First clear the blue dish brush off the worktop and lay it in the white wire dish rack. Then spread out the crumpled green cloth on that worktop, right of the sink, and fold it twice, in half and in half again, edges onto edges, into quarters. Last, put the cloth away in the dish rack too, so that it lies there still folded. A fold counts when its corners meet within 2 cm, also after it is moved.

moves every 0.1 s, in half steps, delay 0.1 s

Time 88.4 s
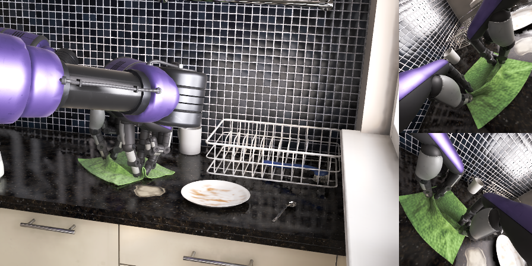C516 R459642660500600500558500582000t526568718i543591721m511592719r483570610l463570599e488552519 L430642698500600500407500462000t527435718i542410720m511410719r483430611l463431600e277540700

Rt502526491r500501495l501501496 Lr500499495l501499496
R499502498r500501495l500501496 L497502499r500499495l501499496
Rr500501495l500501496 Lr500499495l500499496
R499502498r500501495l500501496 L499502498r500499495l500499496
R497502499r499501496l500501496 Lr499499495l500499496
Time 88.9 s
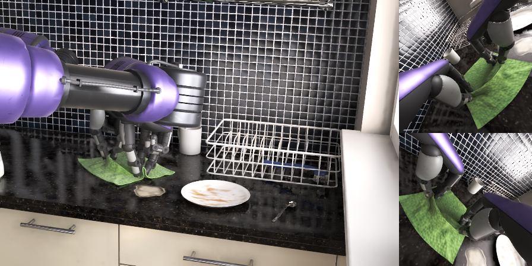C516 R459642660500600500558500582000t526568718i543591720m512592719r483572602l462572592e488552519 L430642698500600500407500462000t527434718i542410720m511410719r483429603l462429593e277540700

Rr499502497l500501497 L499502498r499499496l500499496
Rr499502498l500501498 Lr499498497l500499497
R497502499r500503498 L499502498l500499498
Lr500497499
R497502499 L500502496r500497499
R497502499r499501499
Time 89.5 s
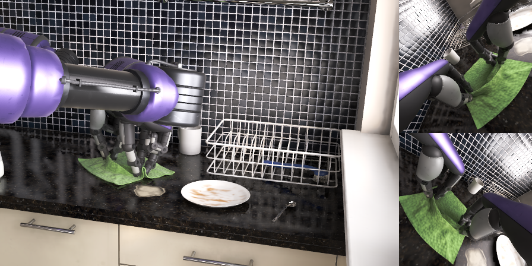C516 R459642660500600500558500581000t526568718i543591720m512592719r483575598l462573589e488552520 L430642698500600500407500462000t527434718i542410720m511410719r483426598l461427589e277541700

hold
R497502499
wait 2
R496500497 L499498498
R496484497 L499484498
R497466499 L499466498
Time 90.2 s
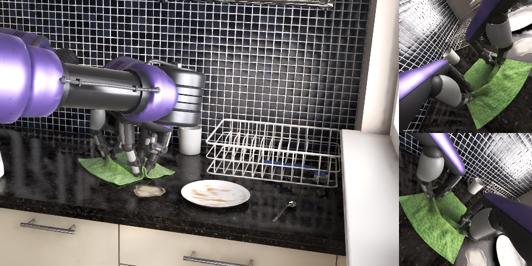C516 R459642661500600500558500581000t526568718i543591720m512592719r482575598l461573589e488552520 L430642697499600500407500462000t527434718i542410720m511410719r483424598l461427589e277540700

R500450500 L499450498502500499500
R500442500499500498500 L502442499
R505432504501500497500 L506432503501500497500
R508426507501500497500e498476505 L509426509501500497500
R518424513503500496500 L517424516503500496500
